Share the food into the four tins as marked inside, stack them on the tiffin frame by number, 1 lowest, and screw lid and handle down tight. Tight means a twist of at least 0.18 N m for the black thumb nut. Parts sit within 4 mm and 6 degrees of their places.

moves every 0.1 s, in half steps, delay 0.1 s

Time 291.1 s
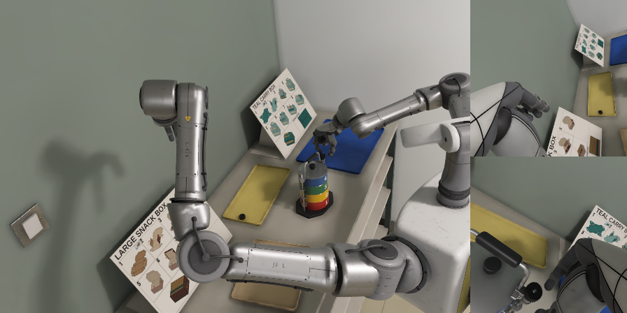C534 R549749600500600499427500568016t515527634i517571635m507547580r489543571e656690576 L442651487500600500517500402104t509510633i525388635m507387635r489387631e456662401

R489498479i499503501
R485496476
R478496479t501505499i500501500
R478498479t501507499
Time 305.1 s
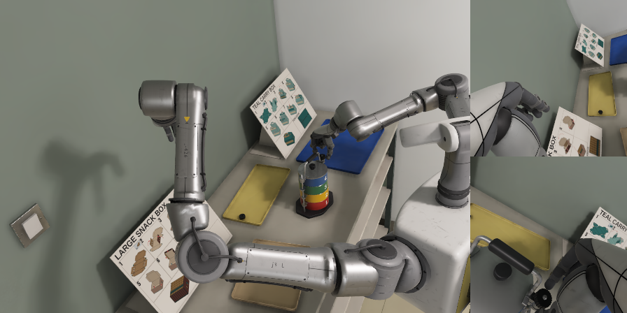C534 R548749595500600500427500568019t514526634i516576636m507547580r489543571e657689576 L441651487500600500517500402104t509510633i525388635m507387635r489387631e456662401

R501450497
R501436497
R501432497
R502438499
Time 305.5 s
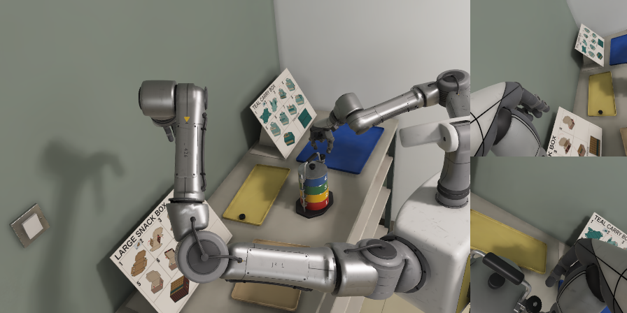C534 R548739595500600500427500568024t514523634i516579636m507547580r489543571e657684575 L441651487500600500517500402104t509510633i525388635m507387635r489387631e456662401

R502450499
R502466499e495480498
hold
hold
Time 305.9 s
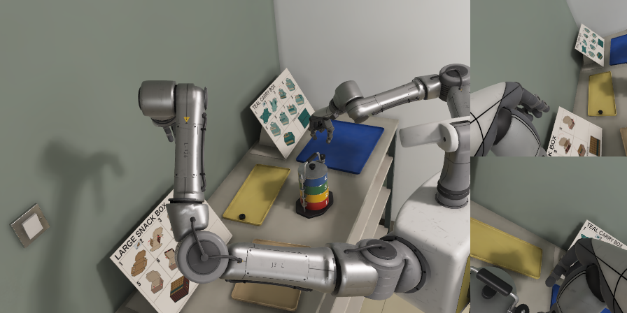C534 R548730595500600500427500568024t514523634i516579636m507547580r489543571e657680574 L441651487500600500517500402104t509510633i525388635m507387635r489387631e456662401

hold
hold
B500499502
B500496508
B500492518
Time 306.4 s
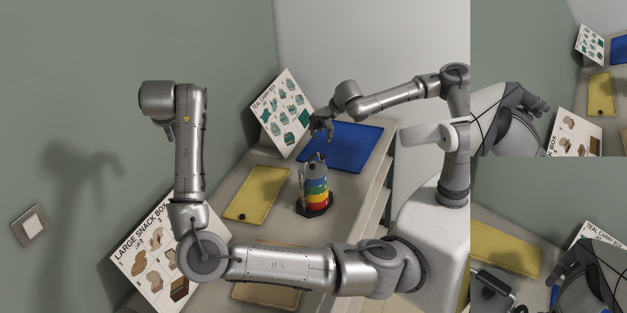C534 R548730595500600500427500568024t514523634i516579636m507547580r489543571e656680575 L441651487500600500518500402104t509510633i525388635m507387635r489387631e457662400

R504498498 B499488528
R504498498 B499484537
B500480546
B500476554
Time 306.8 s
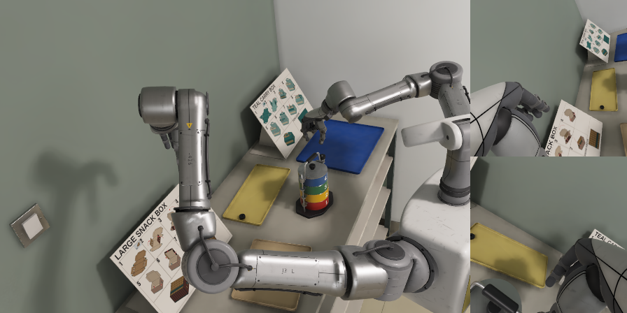C534 R539730593500600500422500563024t514523634i516579636m507547580r489543571e650680581 L441651478500600500525500403104t509510633i525388635m506387635r489387631e462662393

B500473561
B500471567
B500468573
B500466578
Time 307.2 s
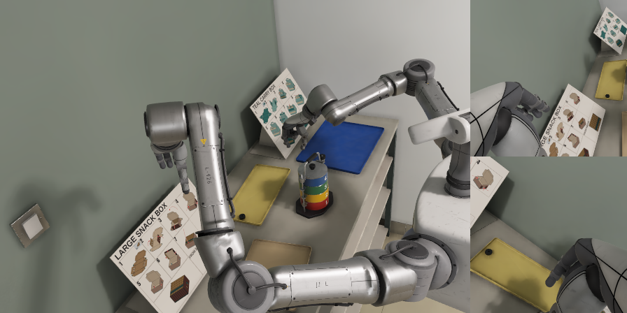C534 R520730587500600500412500548024t514523634i516579636m507547580r489543571e631680593 L443651456500600500541500409104t509510633i525388635m506387635r489387631e478662376

B501464582
B501464583
B501463585
B500463584
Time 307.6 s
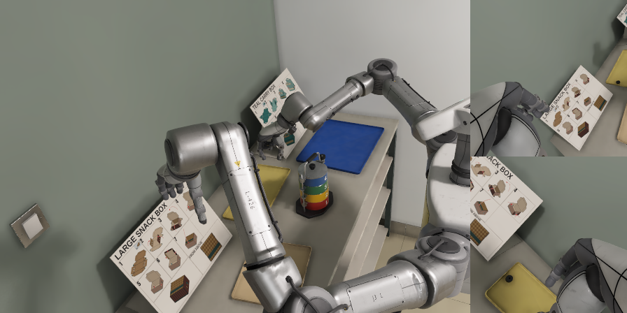C534 R493730570500600500403500523024t514523634i516579636m507547580r489543571e594680607 L453651424500600501564500423104t509510633i525388635m506387635r489387631e512662354

B500464583
B500465581
B501466578
B501468574
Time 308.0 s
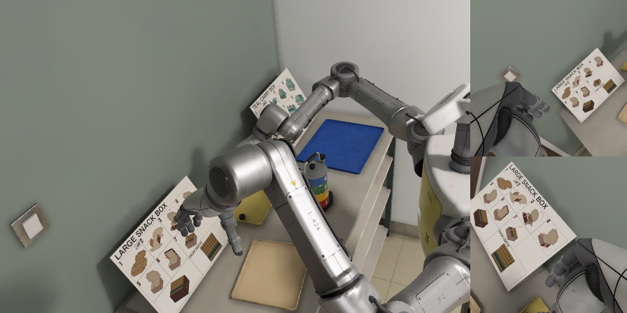C534 R475730553500600500400500502024t514523634i516579636m507547580r489543571e571680609 L467651401500600501578500438104t509510633i525388635m506387635r489387631e535662346

B500470568
B500473561
B500476554
B500480546
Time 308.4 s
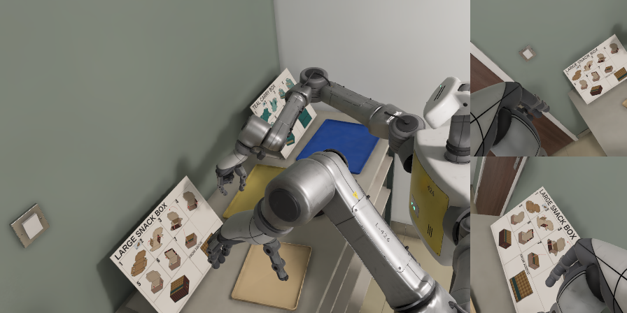C534 R462730533500600500402500482024t514523634i516579636m507547580r489543571e544680607 L484651382500600501589500455104t509510633i525388635m506387635r489387631e562662342

B499484537
B499488528
B500492519
B500496509
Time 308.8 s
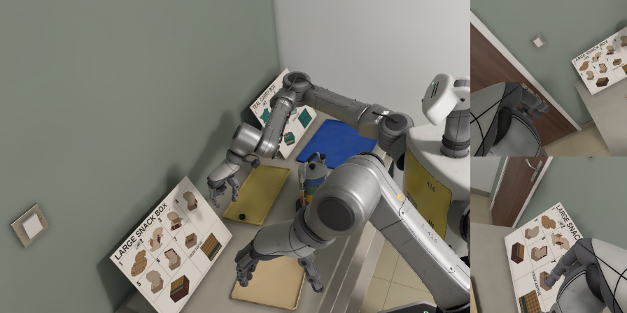C534 R457730520500600500404500471024t514523634i516579636m507547580r489543571e530680604 L496651374500600500594500465104t509510633i525388635m506387635r489387631e578662343

hold
hold
hold
R503482507500496500500t500501500i500499500
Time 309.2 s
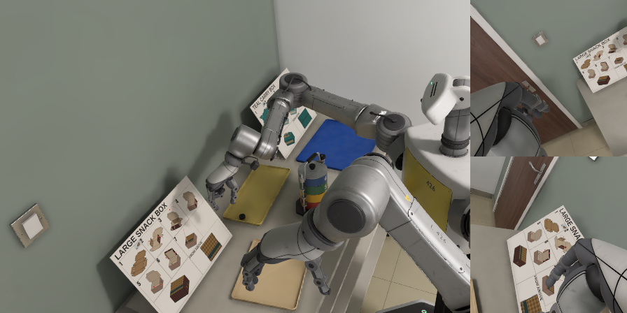C534 R456730518500600500405500470024t514523634i516579636m507547580r489543571e528680603 L498651372500600500594500467104t509510633i525388635m507387635r489387631e580662343

R505472517501490502500t500497500i500503500
R508484534501480502500
R509508546500470500500
R508524549499464498500
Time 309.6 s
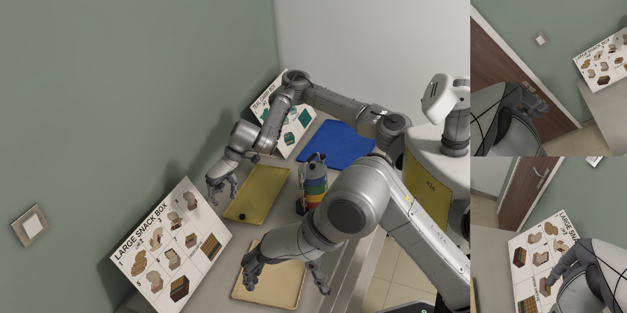C534 R457727523499600501408500460027t514521634i516581636m507547580r489543571e533678608 L498651372500600501594500467104t509510633i525388635m506387635r489387631e580662343

R506532545499462498500
R506534541500462500500
R507534536498462501500
R508534534500462500500
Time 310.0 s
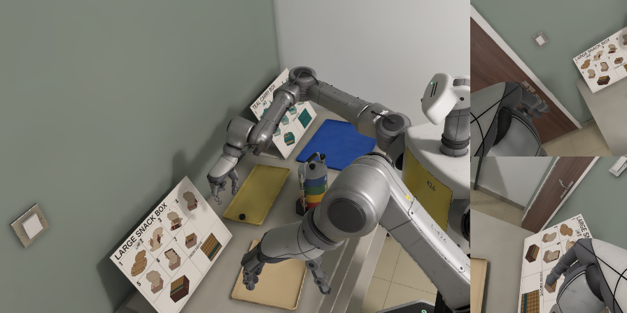C534 R457734532500600500423500437028t514520634i516582636m507547580r489543571e539680613 L497651372500600500594500467104t509510633i525388635m506387635r489387631e580662343

R508534534500462500500
R507534532500462500500
R505532533500462500500
R507532532500462500500
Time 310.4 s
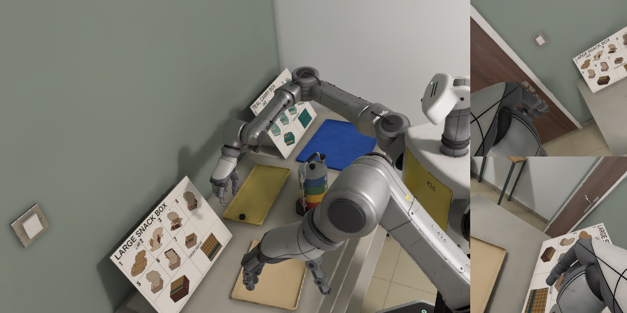C534 R458741539500600500443500418028t514520634i516582636m507547580r489543571e540682615 L498651372500600500594500467104t509510633i525388635m507387635r489387631e580662343

R506532530500462500500e486514493
R506532530500462500500
R505530528500462500500
R506530530502462499500
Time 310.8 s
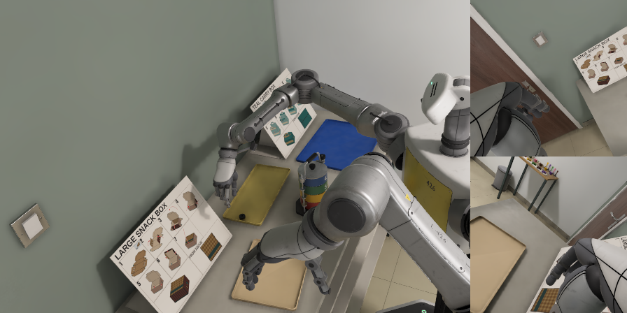C534 R459747545500600499464499407028t514520634i516582636m507547580r489543571e540684615 L498651372500600500594500467104t509510633i525388635m506387635r489387631e580662343

R506530530502460499500
R506532530500460500500
R505530528500462500500
R508532529500462500500
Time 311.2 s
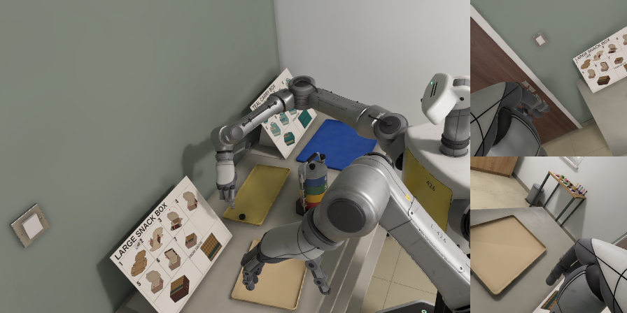C534 R460754551500600499492499400028t514520634i516582636m507547580r489543571e537690613 L498651372500600500594500467104t509510633i525388635m506387635r489387631e580662343

R506532530500462500500
R506534530502462499500
R506532530502462499500e474522474
R506534530500462500500e470520476
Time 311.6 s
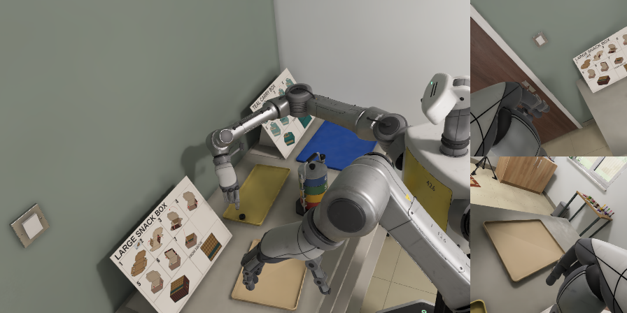C534 R461762558500600499523499403028t514520634i516582636m507547580r489543571e532697610 L498651373500600500594500467104t509510633i525388635m507387635r489387631e580662343

R504534531501462502500
R507536532503462501500
R506536530502462499500
R507538532502462499500
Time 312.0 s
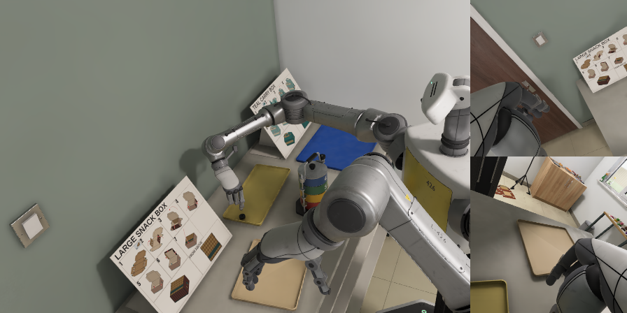C534 R462770565500600499549499413028t514520634i516582636m507547580r489543571e527702605 L498651372500600500594500467104t509510633i525388635m506387635r489387631e580662343

R506540530502462499500
R506544530503464501500
R505546528503466501500
R505540522502476499500
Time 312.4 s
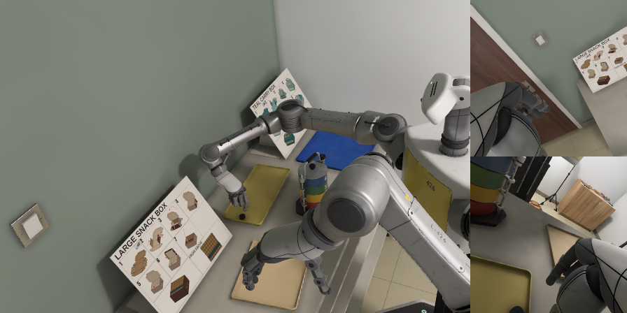C534 R462779571500600499570499429028t514520634i516582636m507547580r489543571e524708600 L497651372500600500594500467104t509510633i525388635m506387635r489387631e580662343

R505532511500486500500
R502518506501494502500
hold
hold
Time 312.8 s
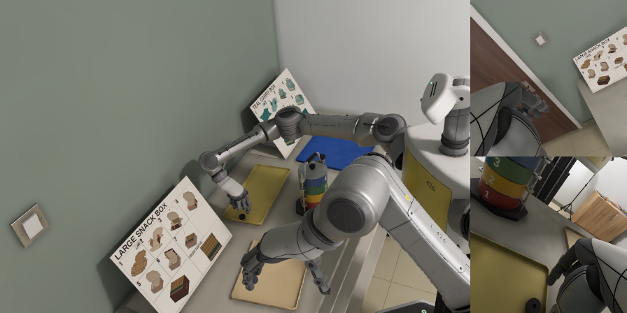C534 R463785574500600499577499436028t514520634i516582636m507547580r489543571e522711598 L497651373500600500594500467104t509510633i525388635m507387635r489387631e580662343

hold
hold
hold
R504516498t501505500i500496500
R503534497t502509500i500492500
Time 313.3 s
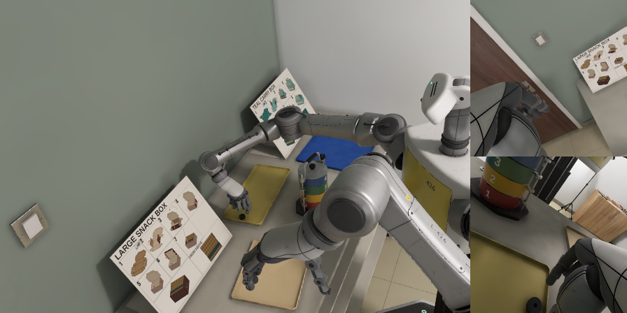C534 R463785574500600500577500436028t514520634i516582636m507547580r489543571e522710598 L498651372500600500594500467104t509510633i525388635m507387635r489387631e580662343

R501542497502500499500t502511500i500489500e488522477
R501534497t502511500i500489500e486516478
R502520499t501504500i500494500
Rt500503500i500495500
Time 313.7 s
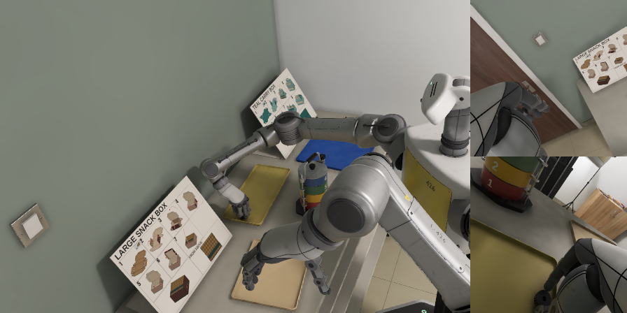C534 R462793573501600500577500436010t515532635i516570636m507547580r489543571e521714596 L497651372500600500594500467104t509510633i525388635m506387635r489387631e580662343

Rt500502499i500494498
R503500501t500507498i501490497m500500497r500500497
Rt501509497
Rt501511497i501491498m500500496r500500497
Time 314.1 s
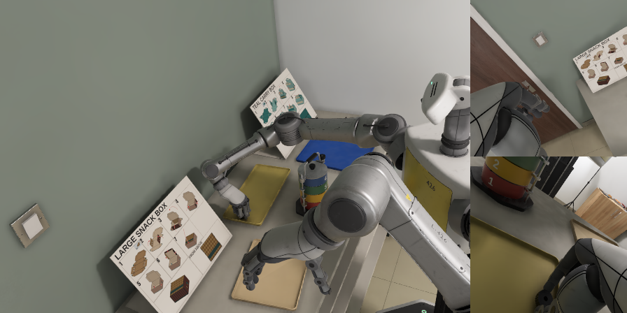C534 R463794573500600500577500436010t515531634i516568635m507547578r489543569e521715595 L498651372500600500594500467104t509510633i525388635m506387635r489387631e580662343

R502494499t501510498m500500497r500500497
R504476498t501509498m500500497r500500497
R506452500t501509498m500500497r500500497
R519424499498496501500t501509498m500500497r500501497
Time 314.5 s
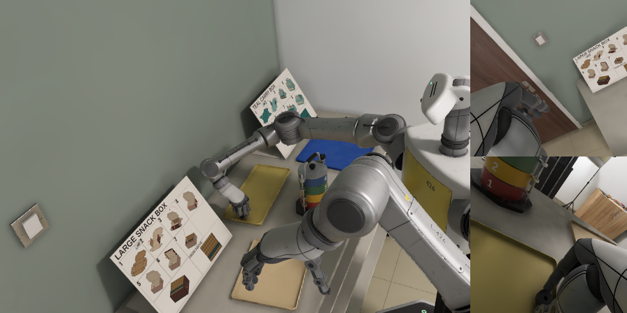C534 R463791573500600500577500436010t515532634i516568636m507547575r489543566e521714596 L497651372500600500594500467104t509510633i525388635m506387635r489387631e580662343

R534406499500492500500
R553402497500490500500t501509498m500500497r500501497e532442545
R565406494500488500500e542440549
R578412493499488498500t501509497m500500497r500501498e550444546
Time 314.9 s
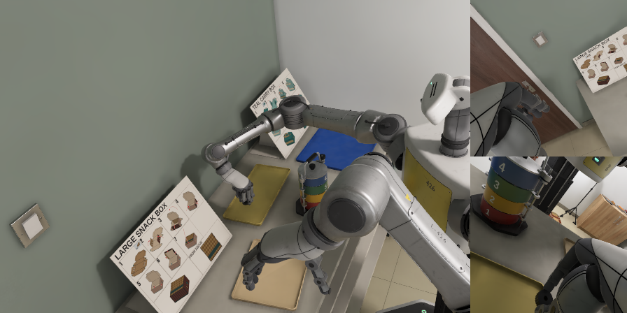C534 R472771573499600501581501441010t515532634i516568636m507547571r489544562e530700608 L498651372500600500594500467104t509510633i525388635m506387635r489387631e580662343

R582418494498486496500t501509497m500501497e548450541
R585422495498486496500t501509498r500501499e550450537
R586422494499486498500e551452535
R588422493499484498500e552454530
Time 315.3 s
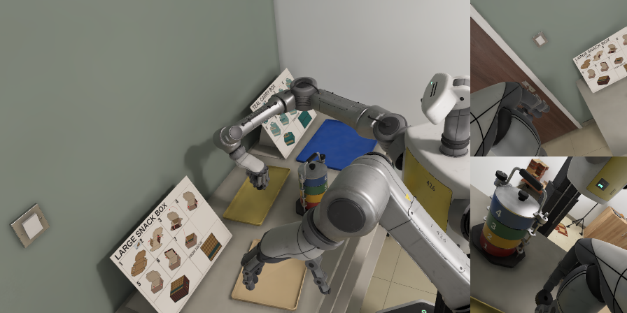C534 R489754572499600501586501449010t515532634i516568636m507548568r489546561e542689617 L497651373500600500594500467104t509510633i525388635m506387635r489387631e580662343

R588424493498484496500e549454525
R593434494498486496500
R596446492499488498500t500509498m500501500r500501499
R601460492499488498500t500509497
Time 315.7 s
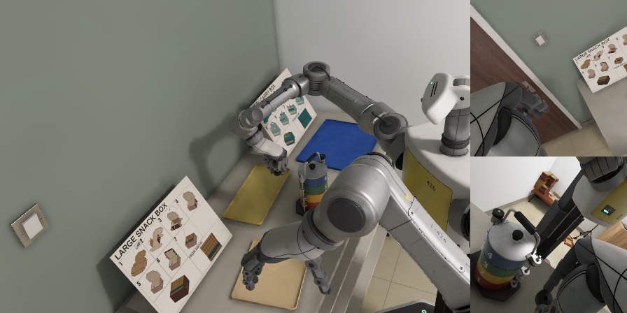C534 R505742571499600501591501458010t515532634i516568636m507548568r489546561e551681622 L498651372500600500594500467104t509510633i525388635m506387635r489387631e580662343

R601472492498488496500t500509497
R580492495498492496500t500509498
R553508497t500509498
R525510498499498498500t500509498
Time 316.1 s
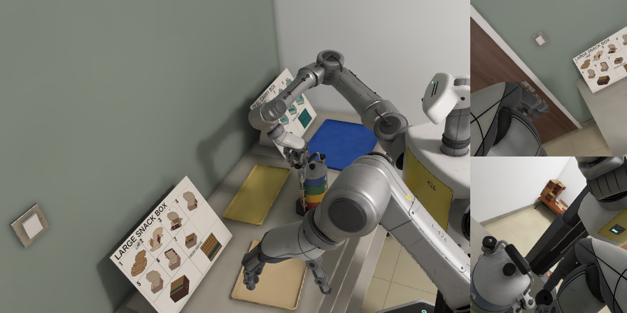C534 R523738569499600501593501464011t515532634i516568636m507549568r489547560e564674626 L498651372500600500594500467104t509510633i525388635m506387635r489387631e580662343

Rt500509498
R502500499t500509498
Rt500509498
Rt500509498
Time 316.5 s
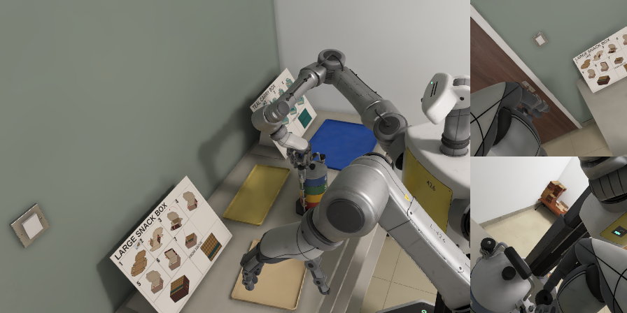C534 R525739569500600500594500465011t515532634i516568636m507549568r489547560e566673627 L497651373500600500594500467104t509510633i525388635m507387635r489387631e580662343

Rt500509498
R502502499t500509498
R502506499t500509498
R502510499t500509498
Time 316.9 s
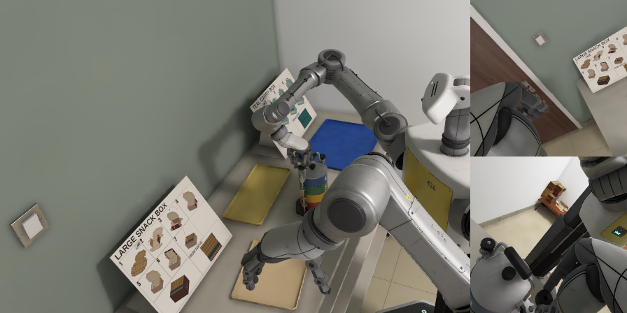C534 R525740569500600500593500464011t515532634i516568636m507549568r489547560e566673627 L498651372500600500594500467104t509510633i525388635m506387635r489387631e580662343

R502510499t500509497
R503510501t500509497
R503510501t500509498
R502510499t500509498
